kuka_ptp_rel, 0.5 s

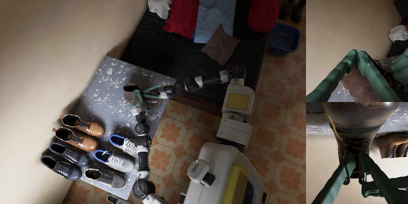R joints 119 87 -96 120 -5 -15 -103, 692 -425 110, 88 32 -36, -39 91 -14, 8. L joints 107 -17 -82 56 12 -9 -163, 734 -385 190, 52 -85 10, -57 -43 -70, 0. Torso joints 208. Camera 352 135 1540, 17 -34 -93, -93 -38 -4

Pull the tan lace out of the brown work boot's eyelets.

R: PTP_REL {A1 -0.39, A2 -0.37, A3 0.32, A4 -2.54, A5 0.11, A6 2.17, A7 -0.21}
R: GRIP(9.2)
L: GRIP(0.4)
